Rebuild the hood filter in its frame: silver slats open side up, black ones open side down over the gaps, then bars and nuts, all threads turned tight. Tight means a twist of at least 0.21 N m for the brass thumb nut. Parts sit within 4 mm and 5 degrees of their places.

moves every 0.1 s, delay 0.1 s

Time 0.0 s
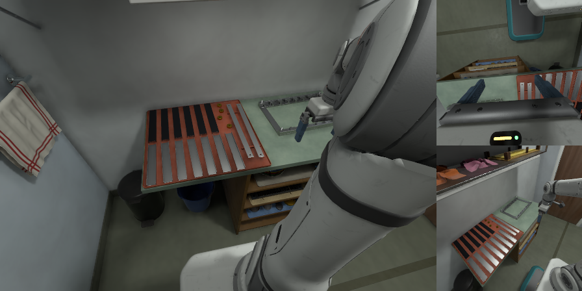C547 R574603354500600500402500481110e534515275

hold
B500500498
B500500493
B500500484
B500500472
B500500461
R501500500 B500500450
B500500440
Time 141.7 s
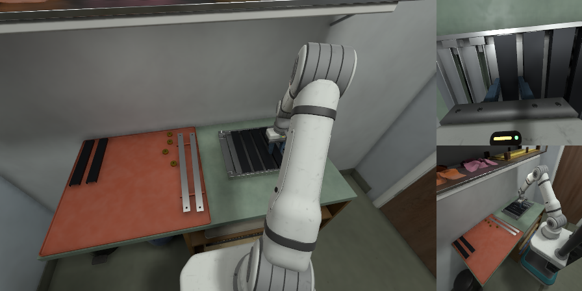C547 R566670397501600496401500484038e549544337

hold
hold
R500501499499500500510
R500501500499500500505
hold
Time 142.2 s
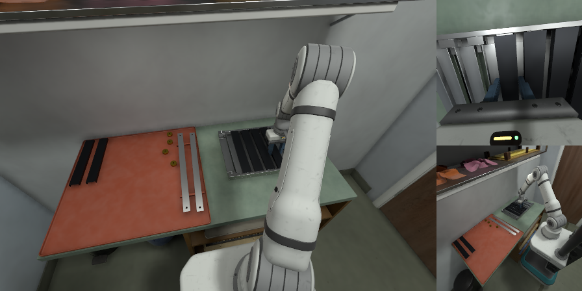C547 R566671397501600496401500484044e550544337

hold
R500498499
R500491499
R497482499
R484473498
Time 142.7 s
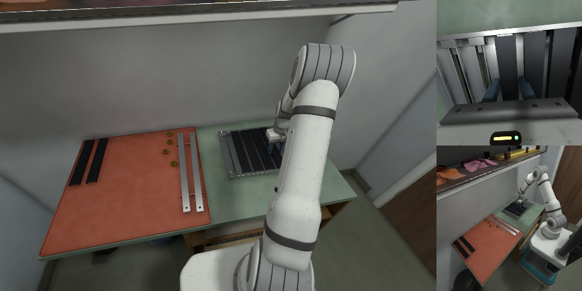C547 R566669396501600495401500484043e549544337

R468471495
R453476493
R446485491
R442493490
R440496490
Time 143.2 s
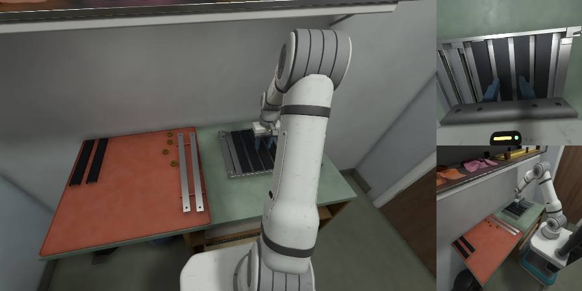C547 R547658393501600495401500484043e540536330

R440498490501499501500
R440499491501499501503
R441500491
R440500491
R440500490
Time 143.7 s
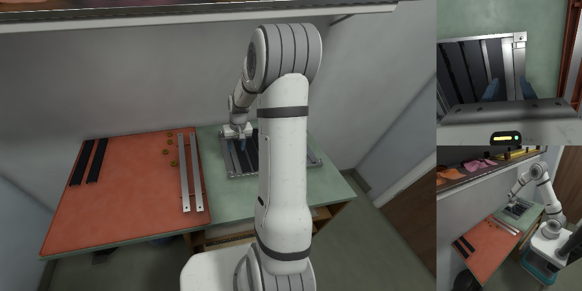C547 R516657389501600496401500484046e526533326

R440500490
R440500490501500501500
R440500491
R441500491
R441500490
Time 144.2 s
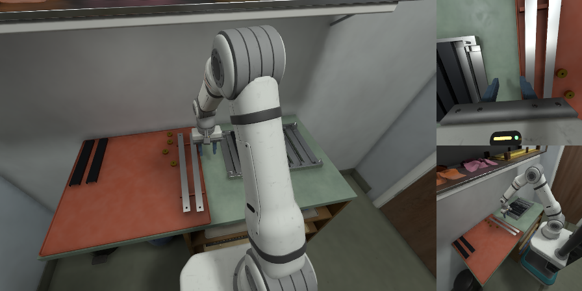C547 R486657384500600497401500484046e512534324

R440500491501499501500
R440499490
R441500490
R441500491500500500503
R440500491
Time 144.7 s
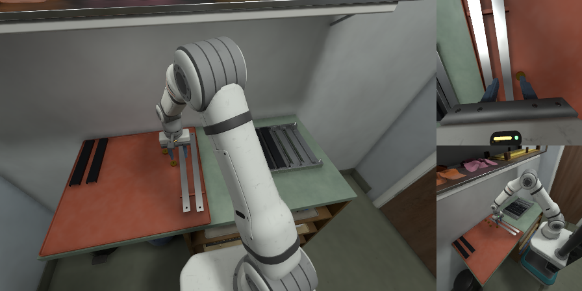C547 R456658379500600498402500483046e497537322

R440500491501499501500
R441500490
R441500490
R440499490
R440500491
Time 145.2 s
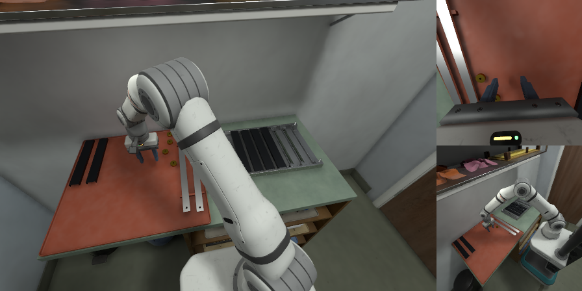C547 R426658374500600499402500482049e482545321

R440500491
R440500491501500501500
R440501490
R441503490
R441506490
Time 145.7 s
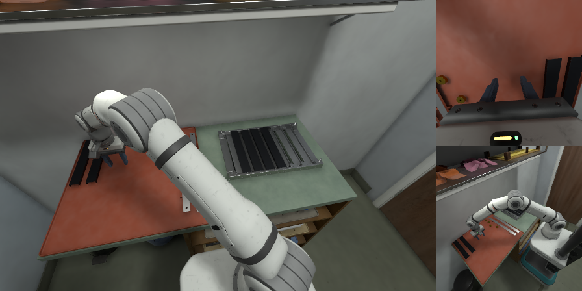C547 R396658369500600499402500482049e466558320

R443508491501499500500
R453508493
R466507495
R479505497
R487503498
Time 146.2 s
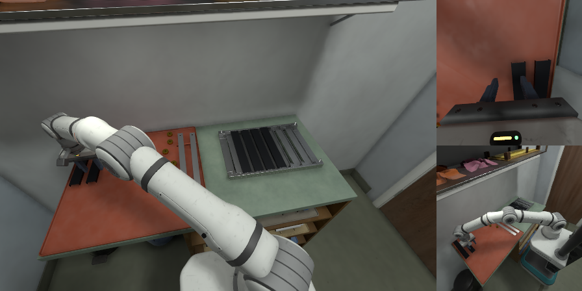C547 R373661365500600500402500481049e451580318

R493502499
R496501500
hold
hold
hold
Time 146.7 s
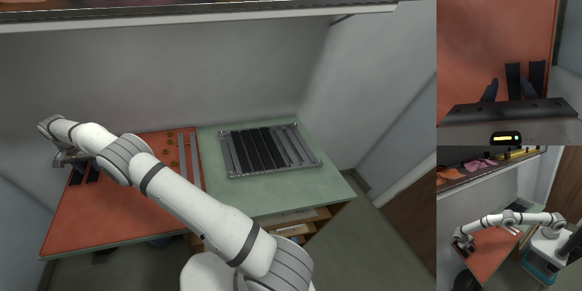C547 R370662365500600500402500481049e449586318

R497503499
R494509499
R493517499
R495521500
R497520500
R499515500
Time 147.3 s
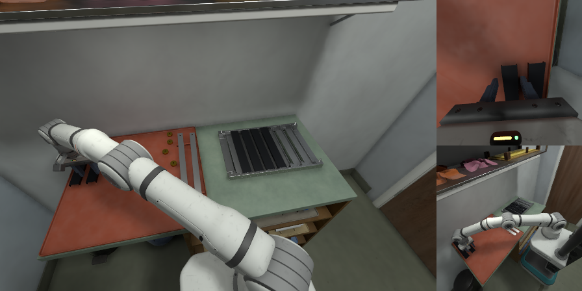C547 R368669365500600500402500481049e447594319

R500510500
R500507500
R500505500
hold
hold
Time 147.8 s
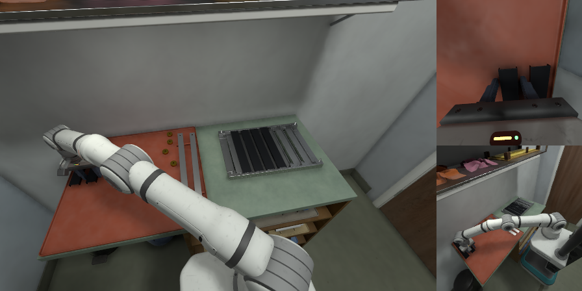C547 R368674365500600500402500481049e446596319

R500499500500500500460
R500499500500500500460
R500500499500500500460
R500499499500500500460
R500500500500500500490
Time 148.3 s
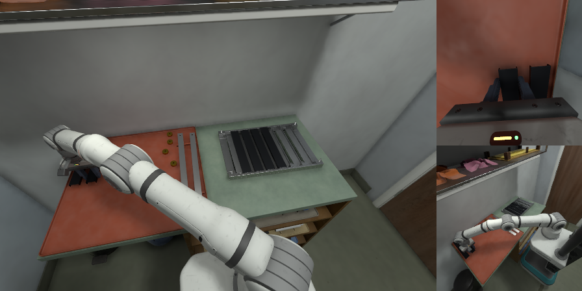C547 R367674365500600500402500481038e446596319

R500500500500500500490
R500500500500500500490
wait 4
R501491500
R502481500
R510468501
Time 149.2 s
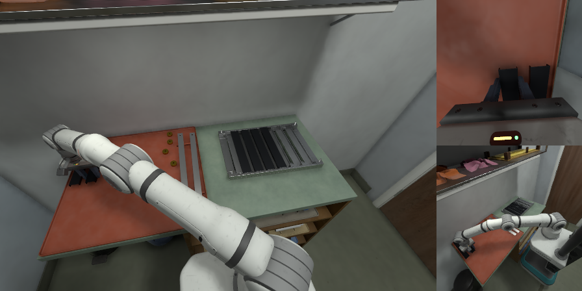C547 R368670364500600500402500481037e447594319

R521462502
R536464504
R549473504
R557484505499501500500
R558490505
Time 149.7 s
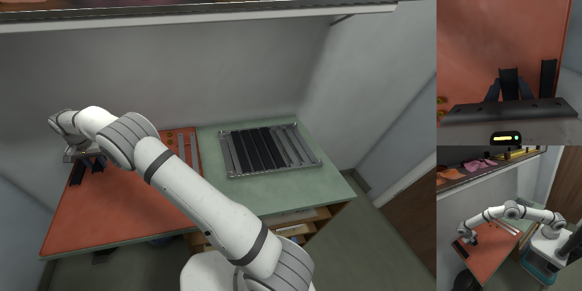C547 R383657366499600500402499481037e456571318

R559496505
R559498505
R559499504
R559499505
R559500505
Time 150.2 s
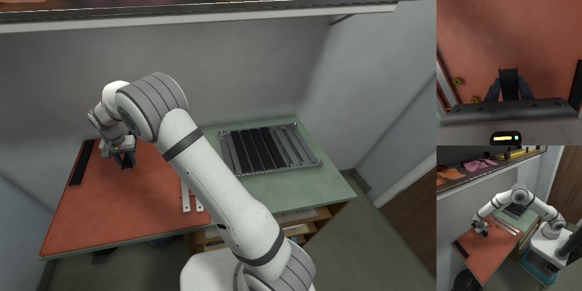C547 R413655369499600499402499482037e473550318

R559500505499500499500
R559499505
R559499505
R559499505
R559500505500501499500
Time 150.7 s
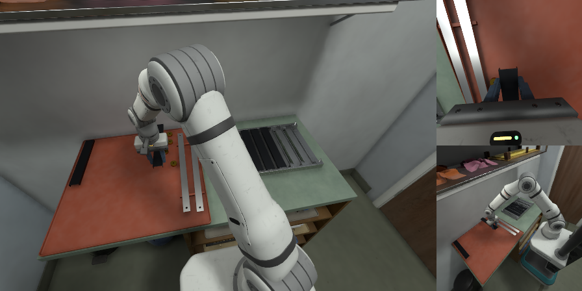C547 R443655371499600498402499482037e488539318

R558500506
R558499505
R559499505500500500500
R559499505
R559500505
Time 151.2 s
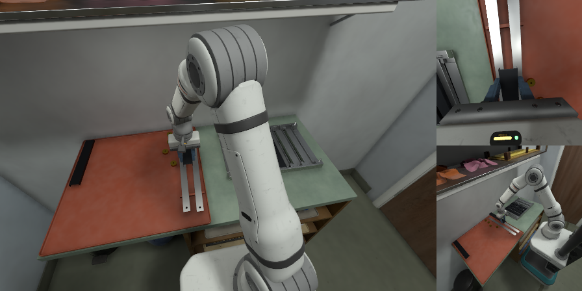C547 R472655374499600498402499483037e503532317

R558500505499501499500
R558499505
R559499505
R559499505
R559500505
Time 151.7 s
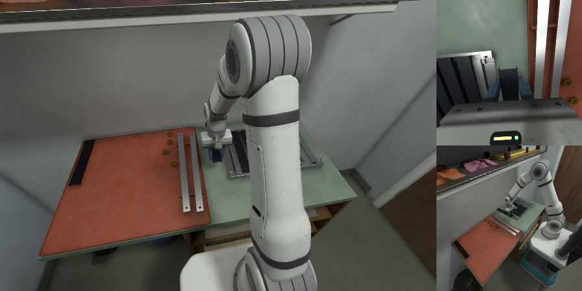C547 R502655376500600496401499484037e517529317

R558500506500500499500
R559500505
R559499505
R559499505
R558500506
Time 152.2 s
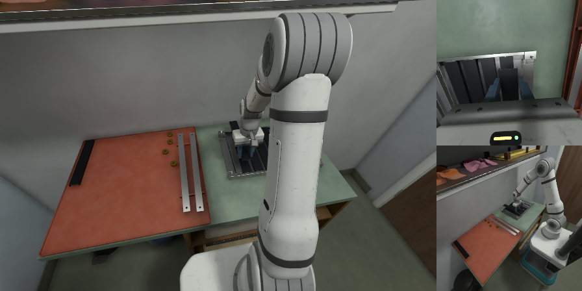C547 R534655379500600496401499484037e533528318

R558500505499501499500
R559500505
R559501506
R558503506
R555504505
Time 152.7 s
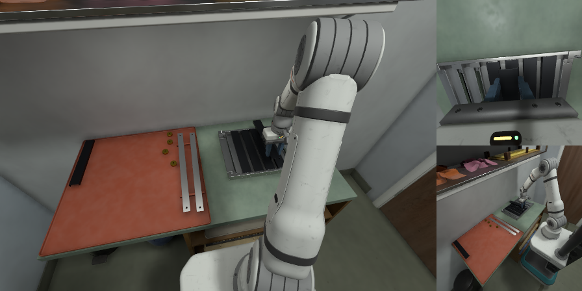C547 R561656382500600495401499484037e543530321

R545504504
R533504503
R520503502
R512501501
R506500501
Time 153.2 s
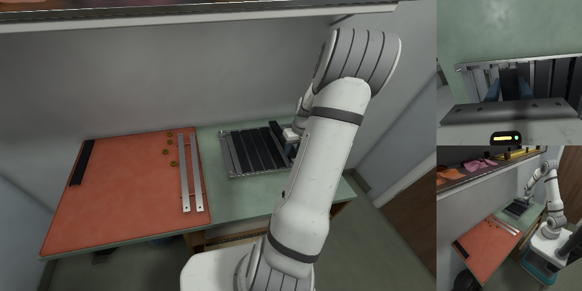C547 R579658383501600495401500484037e553534324

R503500501
R502500500
hold
hold
hold
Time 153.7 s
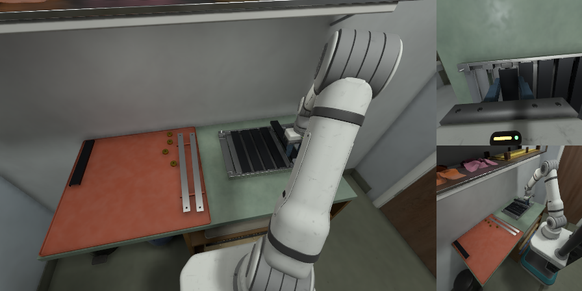C547 R580658384501600495401500484037e554535324

R501505500
R503512499
R504520499
R503524501
R501522502
R500518502
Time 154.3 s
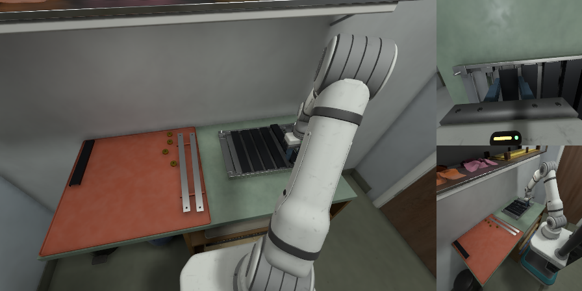C547 R581665383501600495401500484037e556538328

R499512501
R500508499
R500504499
R500502499
hold
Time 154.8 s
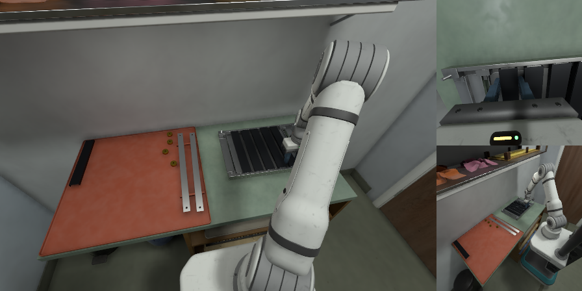C547 R581671384501600496401500484038e558541331

hold
R500500500498500500510
R500500500498500500505
hold
hold
hold
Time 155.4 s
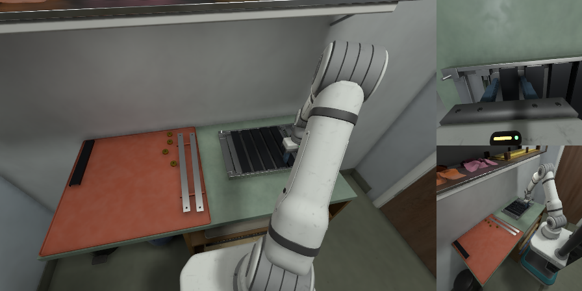C547 R581671384501600495401500485047e558541331

R500500499
R500495499
R500487500
R492478499501500500500
R478472498
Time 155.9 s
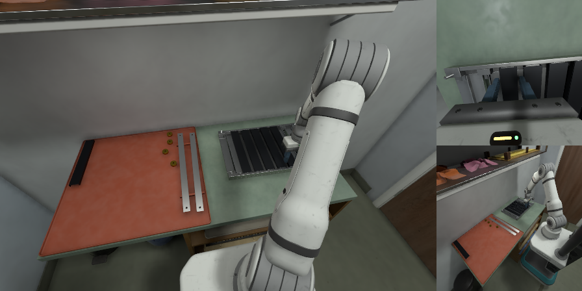C547 R580666384501600495401500485042e556539329

R462473496501500500500
R451480495502500500500
R444490494502500501500
R442495494502499501500
R441497494502499501500
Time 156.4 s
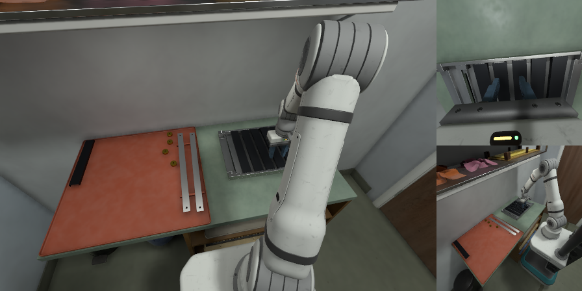C547 R559658382500600498401500485042e546531322

R442499494503500501500
R441500494503500501500
R442500494503500501500
R441500494503500501500
R442499494503500501500
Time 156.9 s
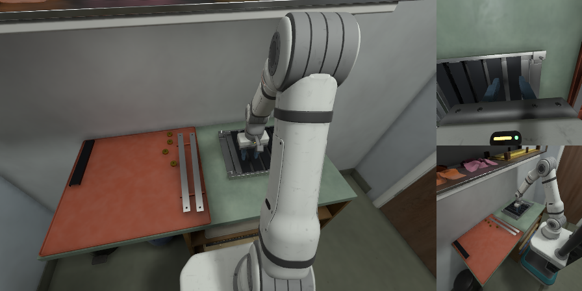C547 R530658378500600503401500484042e532528318

R441499494503500501500
R442500495503499502500
R441500495503499502500
R442500494503500501500
R441500494504500501500
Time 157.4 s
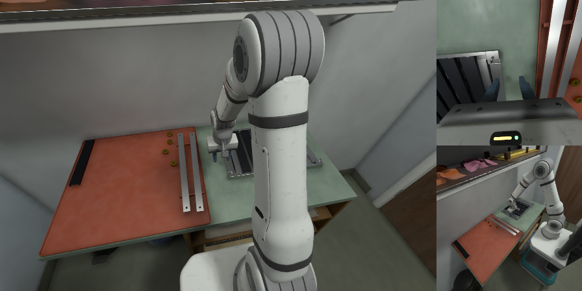C547 R501657375499600508401500483042e519527315

R441500494504500501500
R441500495503499502500
R442500495503499502500
R442500495504500501500
R442499494504500501500
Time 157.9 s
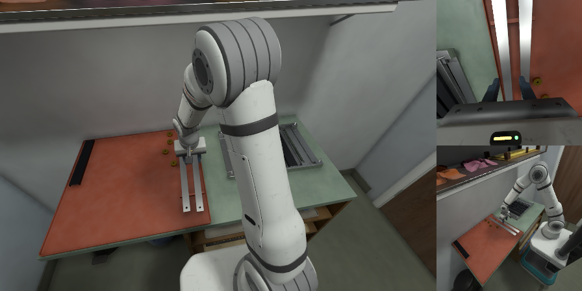C547 R471658372497599514401500483042e506529313

R441499494503500501500
R441500495503499501500
R441500495504499501500
R441500494504499502500
R442499494503500502500
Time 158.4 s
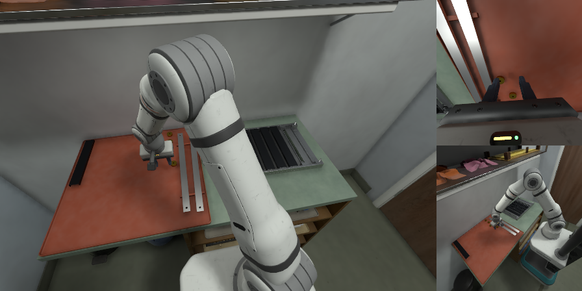C547 R442657370497598520402500482042e492533311

R442499494503500501500
R442500494503500501500
R442500494503500501500
R442500494503499501500
R442499494503499501500
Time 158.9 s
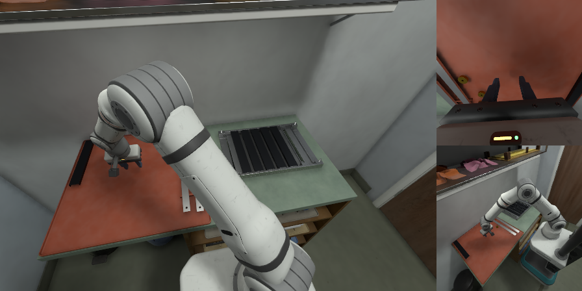C547 R409657366495596526402500482042e473544309

R442500494503500501500
R442499495503500501500
R441501494503499501500
R441502494503499501500
R442504494503500501500
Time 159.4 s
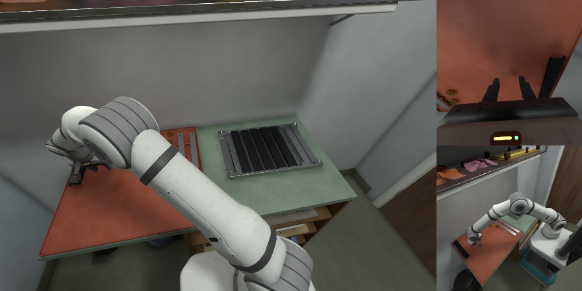C547 R380658363494595530402500481042e457560308

R443506495503500501500
R450507495
R461507496
R474505498
R484503498
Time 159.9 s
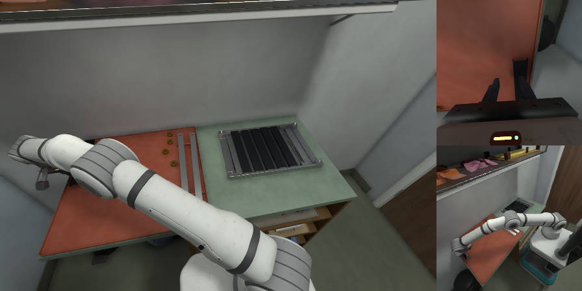C547 R359661361494594533402500481042e446579307

R491502499
R495501499
hold
R499500500
hold
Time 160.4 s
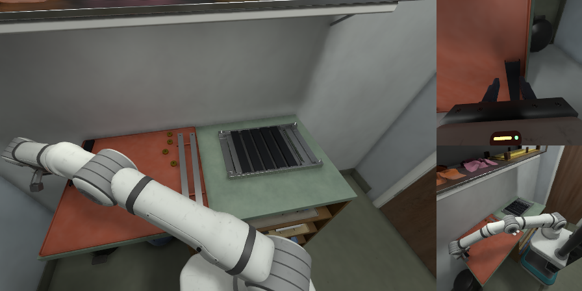C547 R355662360494594533402500481042e443586306

hold
R497504500
R494509499
R493517499
R494520500
R497520500
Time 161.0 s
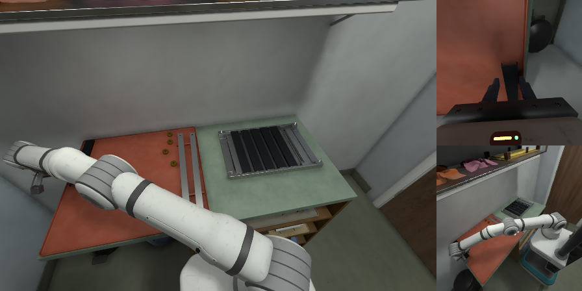C547 R353666360493594533402500481042e441591307

R499516500
R500511500
R500507500
R500504500
hold
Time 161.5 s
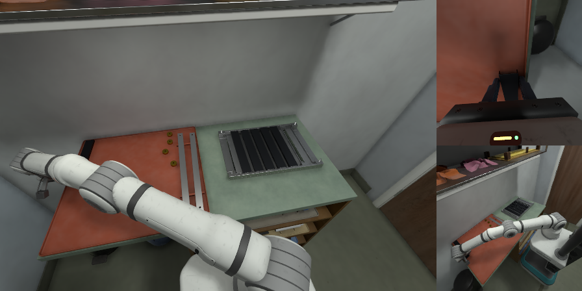C547 R352673360493594533402500481042e440597307

hold
R500499500501500501460
R500499500501500500460
R500499500500500500460
R500500500500500500490
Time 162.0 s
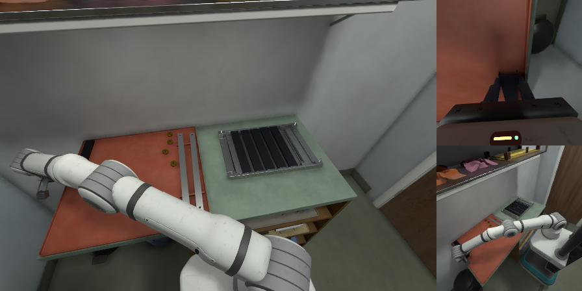C547 R352673360493594534402500481038e440596307

R500500500500500500490
R500500499500500500490
R500500499
hold
hold
hold
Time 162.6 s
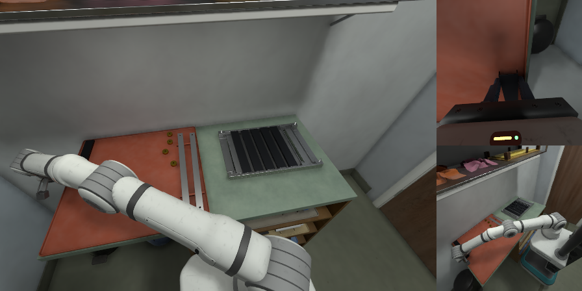C547 R352673360493594534402499481037e440596307

hold
R500491500
R502481501
R511467502
R524462502
R539464504500500500500
R551475505
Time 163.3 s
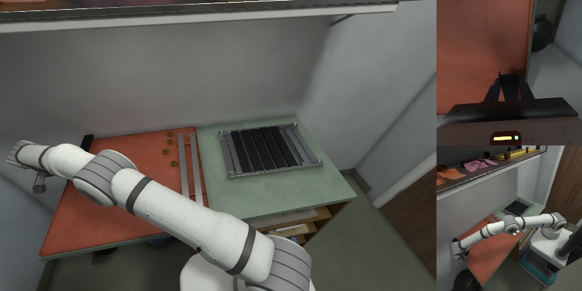C547 R357662361493594533402499481037e444583306

R557485505
R559492505
R560496505
R560499506499500499500
R560500506
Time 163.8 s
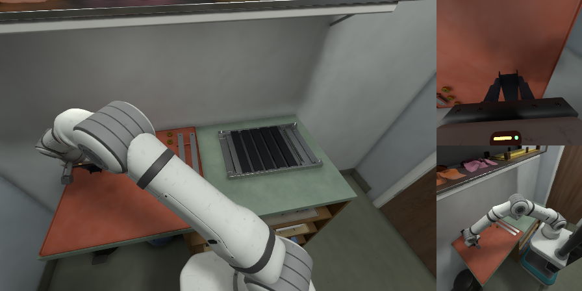C547 R384655364492594533402499481037e461555306

R560500506
R560500505500501500500
R560499505
R560499506500501499500
R559499506
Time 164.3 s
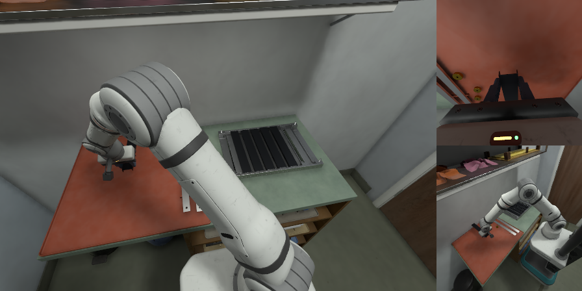C547 R414655366492594532402499481037e477540307

R559500506
R559500505
R560500506499501500500
R560499506
R560499506
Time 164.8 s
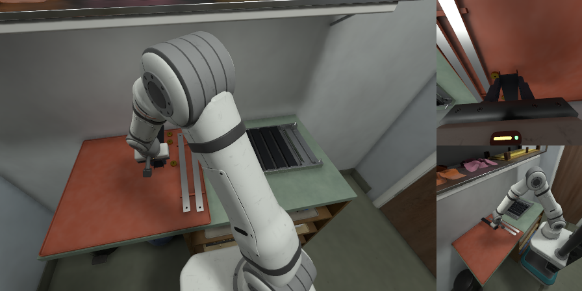C547 R444655369493595532402499482037e493531307

R559499505500500499500
R559499506
R559500506
R560500506
R560499506500501499500
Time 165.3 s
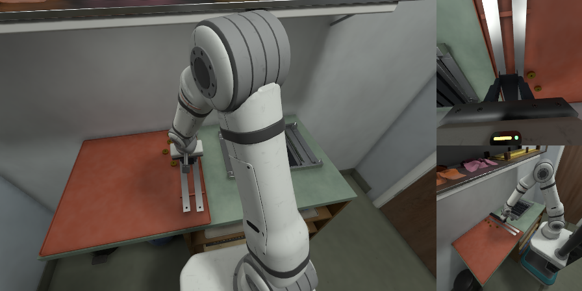C547 R474655372493595531402499482037e508525306

R560499507
R559499506
R560499506
R560498506500500500500
R560499506
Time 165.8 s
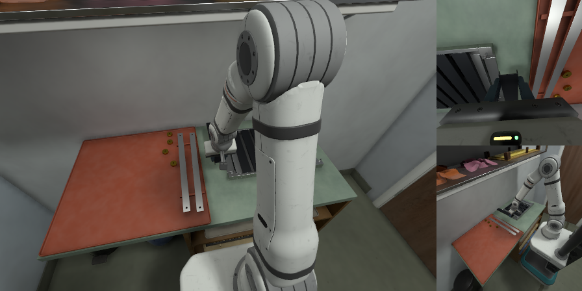C547 R504655375494595531401499483037e521523306

R560500506499501499500
R560500506
R560500507
R560500506
R560500506
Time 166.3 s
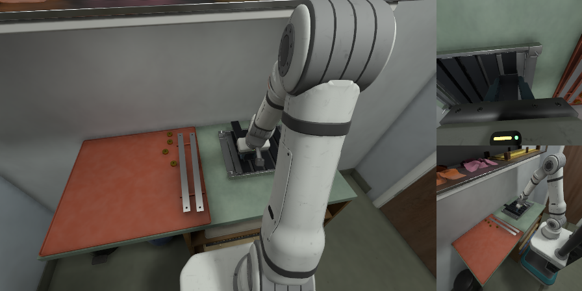C547 R534654378494595530401499484037e534523307

R560500506
R560500506
R560501506
R559501506
R559502506
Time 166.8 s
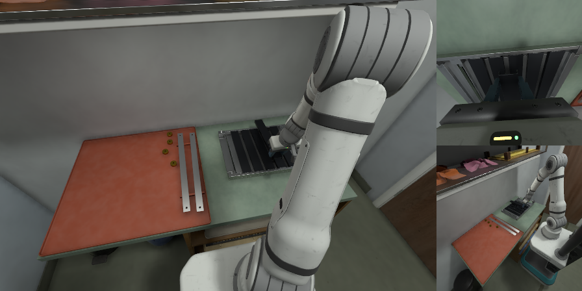C547 R564655381495595530401499484037e547525310

R557503506499501499500
R548503505
R535503504
R522502502
R513501501501500500500
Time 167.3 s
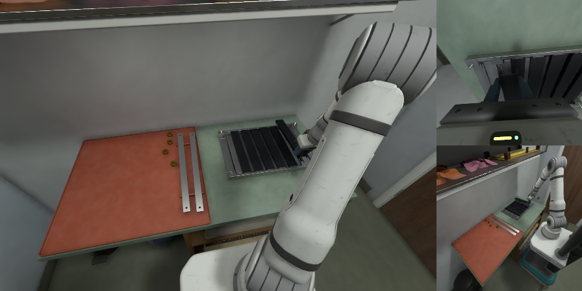C547 R589656384495596529401500485037e559531314

R507500501
R503500501
hold
R501500500
hold
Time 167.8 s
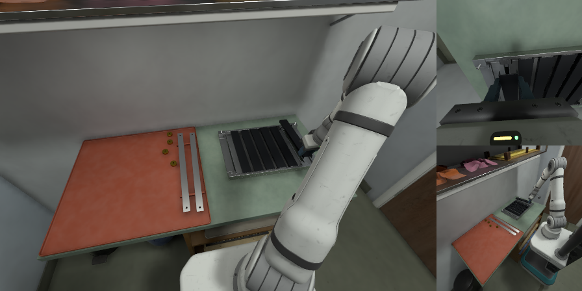C547 R593657385495596529401500484037e562532315

hold
hold
R501505499
R503512498
R503520499
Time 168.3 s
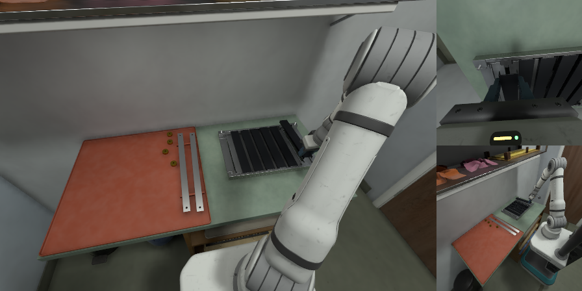C547 R594659384495596529401500485037e563533316

R502524501
R501522502
R500517502
R500511501
R500509499
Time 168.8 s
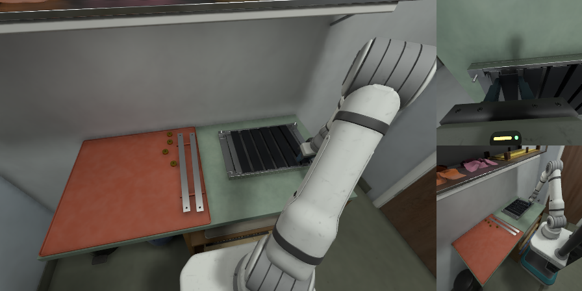C547 R594668385495595530401500485038e566537321

hold
R500502499
hold
hold
R500501500499500500510
R500501500499500500505
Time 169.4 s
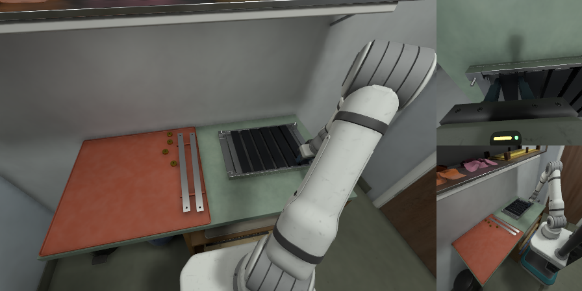C547 R594670385495595530401500485037e567538322

hold
hold
R500496499
R500488499
R492479499
